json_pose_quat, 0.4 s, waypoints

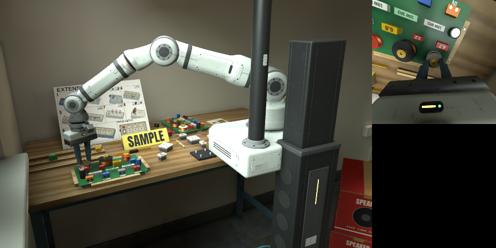R 306 664 53, 0 -1 -100, -44 90 -1, 28. Base. Camera -860 716 544, 88 -36 -31, -39 -92 -2
{"arm": {"position": [0.306, 0.664, 0.053], "rotation": [0.001, 0.224, -0.975, 0.005], "gripper": 0.028}, "base": [0.000, 0.000, 0.000]}

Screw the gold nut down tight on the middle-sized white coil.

{"arm": {"rotation": [0.001, 0.463, -0.886, 0.004]}}
